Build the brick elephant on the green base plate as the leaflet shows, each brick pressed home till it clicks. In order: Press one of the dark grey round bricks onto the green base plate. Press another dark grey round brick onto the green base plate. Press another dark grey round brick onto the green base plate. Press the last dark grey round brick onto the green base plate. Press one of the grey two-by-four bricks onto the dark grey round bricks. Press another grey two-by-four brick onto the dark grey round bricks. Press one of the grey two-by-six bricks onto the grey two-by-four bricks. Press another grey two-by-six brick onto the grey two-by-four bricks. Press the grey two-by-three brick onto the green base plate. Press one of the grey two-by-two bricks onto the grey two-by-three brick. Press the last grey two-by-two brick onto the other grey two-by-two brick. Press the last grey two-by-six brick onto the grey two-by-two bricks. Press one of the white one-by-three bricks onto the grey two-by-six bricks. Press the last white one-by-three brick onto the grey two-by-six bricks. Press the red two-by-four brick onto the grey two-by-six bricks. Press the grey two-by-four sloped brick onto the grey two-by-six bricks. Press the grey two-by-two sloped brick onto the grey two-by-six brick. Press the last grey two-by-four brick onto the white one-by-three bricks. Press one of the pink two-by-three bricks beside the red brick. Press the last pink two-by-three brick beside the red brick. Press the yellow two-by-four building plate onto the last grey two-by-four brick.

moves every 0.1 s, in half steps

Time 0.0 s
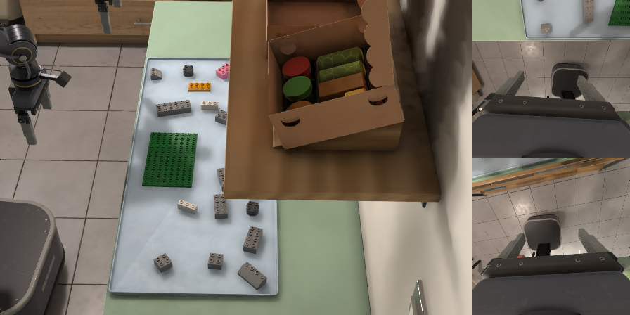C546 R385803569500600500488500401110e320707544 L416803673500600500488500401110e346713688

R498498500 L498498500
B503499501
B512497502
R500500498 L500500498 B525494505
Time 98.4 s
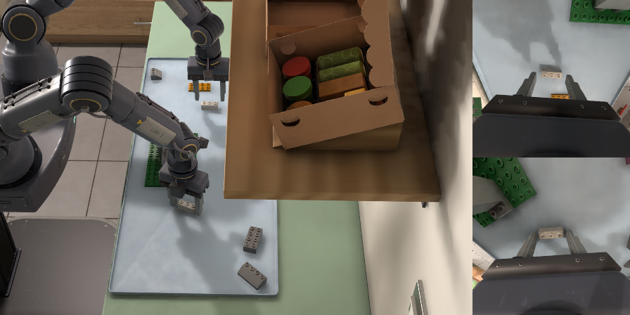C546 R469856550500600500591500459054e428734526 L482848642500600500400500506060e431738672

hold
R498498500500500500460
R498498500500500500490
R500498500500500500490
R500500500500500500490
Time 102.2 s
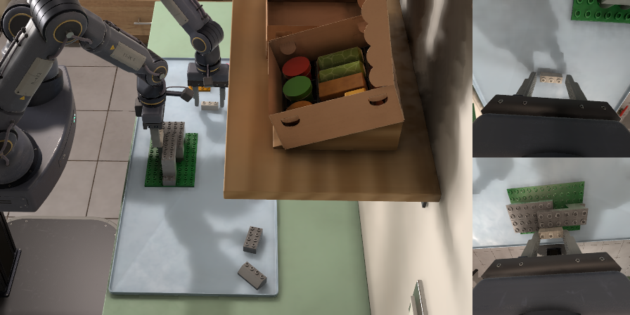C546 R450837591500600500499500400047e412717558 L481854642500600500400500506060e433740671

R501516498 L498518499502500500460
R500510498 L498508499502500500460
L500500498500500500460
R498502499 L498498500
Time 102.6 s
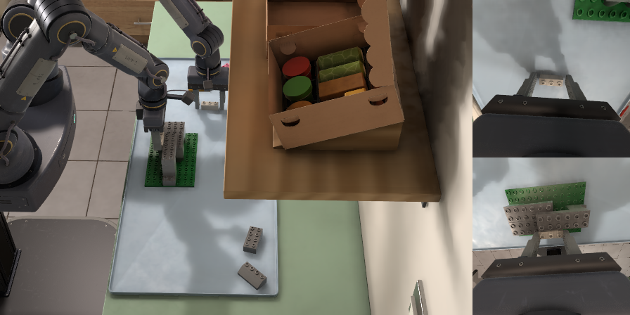C546 R450839591501600500499500400047e414718558 L481856642500600500400500506051e434742671

R498504500
R498508499 L498498500500500498460
R500510498 L500498498500500498490
R500512498 L498500499500500500490
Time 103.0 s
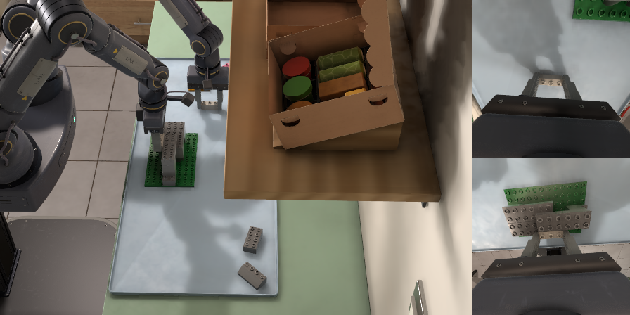C546 R450840591501600500499500400047e414719559 L481856642500600500400500506047e434742671

R500514498 L500500498500500500490
hold
hold
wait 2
R498506499
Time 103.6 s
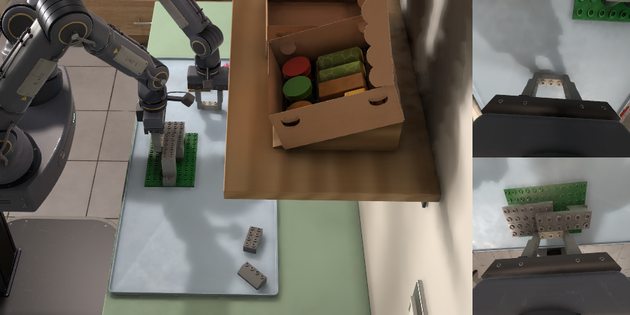C546 R450840591501600500499500400047e415719559 L481856642500600500400500506047e434742671

R498500499500500500515
R498498499500500500512
L498500500
hold
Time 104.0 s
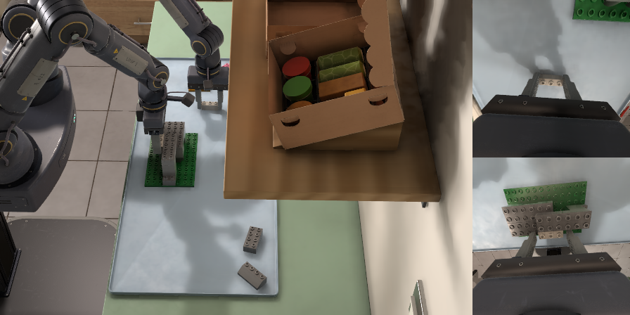C546 R450840591500600500499500400062e415719559 L481856642500600500400500506047e434742671

R498496499
R498488500 L498490500
R501476496 L497476497500498500500
R511464479500494500500 L491456480500484500500
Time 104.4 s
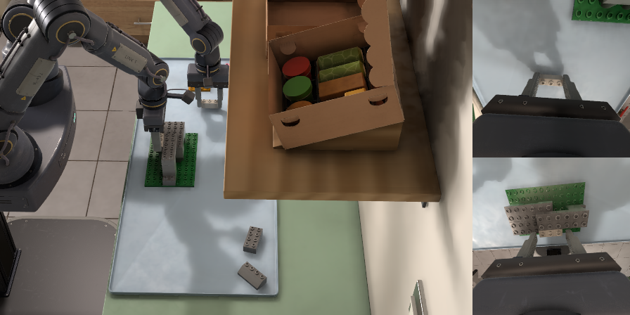C546 R450837591500600500499500400059e413718558 L481853641500600499400500505047e433741671

R524462457500490500500 L486444462500466500500
R541474432500484500500 L482446447500454500500
R551492417500480500517 L479456441500448502500
R558504405500476500500 L478462436500442500500
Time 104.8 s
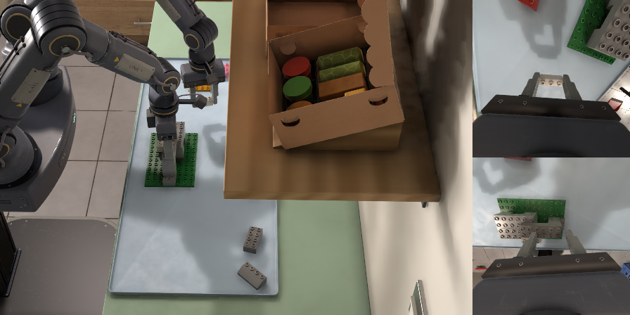C546 R460833577500600500511500401059e414717548 L478843631500600500404500471047e429733665

R559508407500476500500 L478466437500442500500
R557510407500478500500 L478468437500444500500
R557512407500478500500 L478470437500444500500
R557512407498478499500 L478472436500442500500
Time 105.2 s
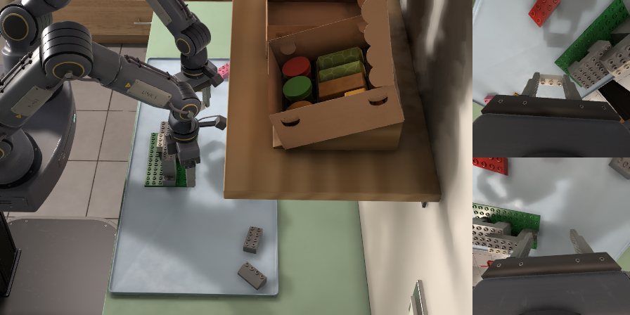C546 R472835558500600501527501404076e419722536 L474837618501600500423500436047e427727655

R559512407498476499500 L476474436500442500500
R557512407500476500500 L476476438500442500500
R557514409500478500500 L478478437498444500500
R557514409500478498500 L478480437498442500500
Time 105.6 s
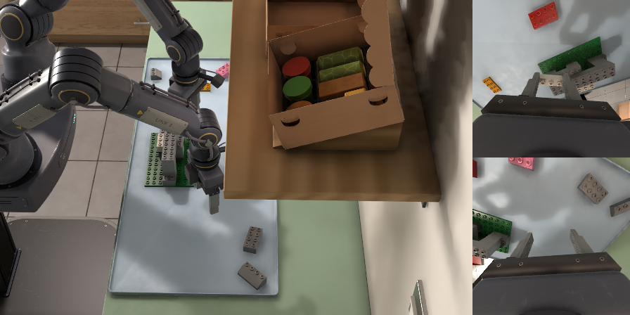C546 R484838539500600500543500410076e424729526 L469832605501600500455500411047e423723644

R557516409500478498500 L478482439500442500500
R556516410500478498500 L479488441500446500500
R556516412500478498500 L480496445500450500500e493502456
R558516411500476498500 L483506459500462500500
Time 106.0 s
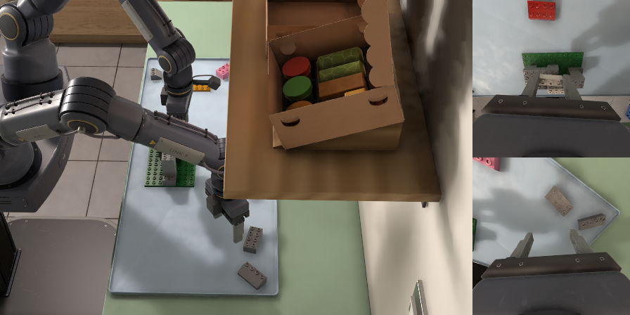C546 R496842520500600500557500418076e429740517 L465831593501600500491500400047e420721634

R557518413500478500500 L490512478500476500500
R556520412498478500500 L496510491
R552522419498480499500
R537518441500484498500
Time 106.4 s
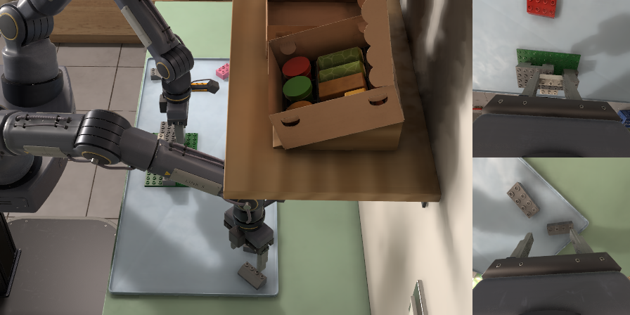C546 R507846503500600500569500427076e434756512 L465833591500600500498500400047e421722631

R522514464500490498500
R509506485
hold
hold
hold
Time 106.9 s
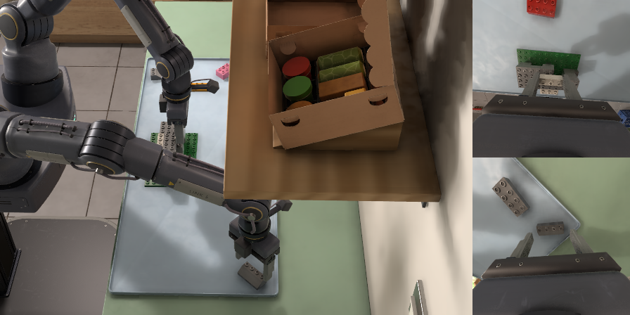C546 R509848499500600500571500429076e436762511 L465833591500600500498500400047e421722631

hold
hold
R499496504 L499500504
hold
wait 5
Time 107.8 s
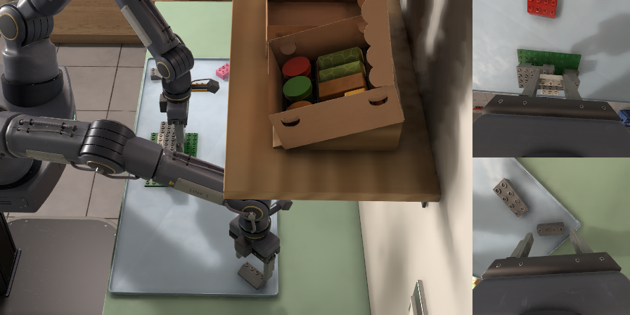C546 R509848500500600500571500429076e436762511 L465833591500600500498500400047e421722631

L498504500500498500500
L500512502
R499498502 L500518502
L499522502
